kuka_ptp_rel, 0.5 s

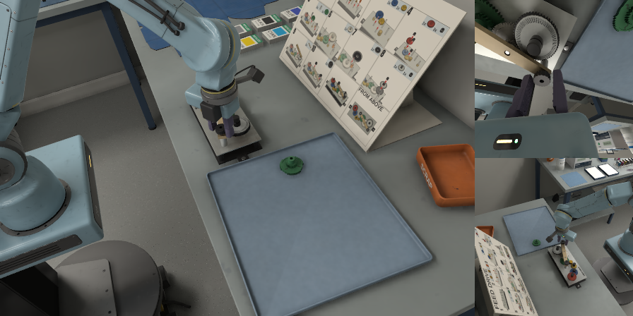R joints -13 31 -39 106 8 60 93, 519 -129 82, 0 -1 -100, 54 -84 1, 33. Torso joints 404. Base. Camera 396 -674 589, 16 67 -73, 92 -36 -12

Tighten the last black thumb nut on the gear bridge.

PTP_REL {A1 10.98, A2 -3.35, A3 17.98, A4 -0.10, A5 -10.16, A6 -3.16, A7 -51.18}
